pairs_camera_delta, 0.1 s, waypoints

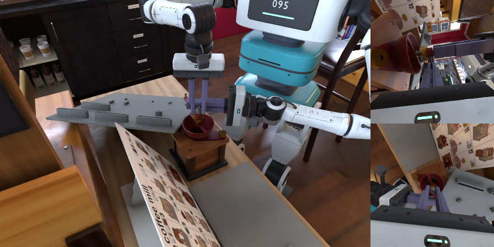R 39 -44 728, 3 75 66, -100 -3 8, 20. L 17 -63 786, -99 -6 12, -3 -75 -66, 4. Base. Camera 1455, -3 -75 -66

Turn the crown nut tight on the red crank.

R: position x=+0 y=+1 z=+2 rotation rx=+1.5 ry=+19.1 rz=+16.9 grip=-20 | L: position x=+0 y=+1 z=-1 rotation rx=-0.1 ry=-0.1 rz=-0.1 grip=-4 | base forward=+0 left=+0 turn_left=+0.0
